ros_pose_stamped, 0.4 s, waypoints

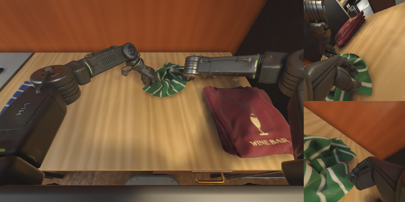R 620 -180 836, 5 0 -100, 94 -34 5, 0, tips 14 39 101, 18 49 105, 6 47 105, -11 43 102, -23 44 92. L 591 15 827, 5 0 -100, 18 98 1, 17, tips 12 -25 104, 18 -54 106, 3 -53 105, -11 -54 102, -23 -54 92. Base. Head 0 54. Camera 128 -1 1328, 58 0 -82, 0 -100 0
right_pose: {position: {x: 0.6196, y: -0.1797, z: 0.8359}, orientation: {x: 0.818, y: 0.575, z: 0.020, w: 0.014}}
right_gripper: {position: 0.0000}
right_thumb: {thumb_x: 0.0142, thumb_y: 0.0385, thumb_z: 0.1012}
right_index: {index_x: 0.0180, index_y: 0.0488, index_z: 0.1049}
right_middle: {middle_x: 0.0060, middle_y: 0.0474, middle_z: 0.1049}
right_ring: {ring_x: -0.0108, ring_y: 0.0426, ring_z: 0.1023}
right_little: {little_x: -0.0232, little_y: 0.0438, little_z: 0.0920}
left_pose: {position: {x: 0.5909, y: 0.0151, z: 0.8275}, orientation: {x: 0.092, y: 0.995, z: 0.001, w: 0.024}}
left_gripper: {position: 0.0165}
left_thumb: {thumb_x: 0.0124, thumb_y: -0.0246, thumb_z: 0.1044}
left_index: {index_x: 0.0182, index_y: -0.0540, index_z: 0.1057}
left_middle: {middle_x: 0.0029, middle_y: -0.0534, middle_z: 0.1053}
left_ring: {ring_x: -0.0106, ring_y: -0.0539, ring_z: 0.1020}
left_little: {little_x: -0.0232, little_y: -0.0545, little_z: 0.0922}
base: {forward: 0.0000, left: 0.0000, turn_left: 0.000}
head: {pan: -0.001, tilt: 0.950}

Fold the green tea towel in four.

right_pose: {position: {x: 0.6196, y: -0.1797, z: 0.8358}, orientation: {x: 0.818, y: 0.575, z: 0.020, w: 0.014}}
right_gripper: {position: 0.0004}
right_thumb: {thumb_x: 0.0186, thumb_y: 0.0692, thumb_z: 0.0792}
right_index: {index_x: 0.0161, index_y: 0.0264, index_z: 0.0935}
right_middle: {middle_x: 0.0045, middle_y: 0.0354, middle_z: 0.0988}
right_ring: {ring_x: -0.0108, ring_y: 0.0426, ring_z: 0.1024}
right_little: {little_x: -0.0233, little_y: 0.0444, little_z: 0.0920}
left_pose: {position: {x: 0.5907, y: 0.0151, z: 0.8127}, orientation: {x: 0.092, y: 0.995, z: 0.001, w: 0.024}}
left_gripper: {position: 0.0341}
left_thumb: {thumb_x: 0.0125, thumb_y: -0.0160, thumb_z: 0.1045}
left_index: {index_x: 0.0179, index_y: -0.0625, index_z: 0.1053}
left_middle: {middle_x: 0.0039, middle_y: -0.0629, middle_z: 0.1053}
left_ring: {ring_x: -0.0106, ring_y: -0.0630, ring_z: 0.1020}
left_little: {little_x: -0.0230, little_y: -0.0641, little_z: 0.0922}
base: {forward: 0.0000, left: -0.0001, turn_left: 0.000}
head: {pan: -0.002, tilt: 0.949}
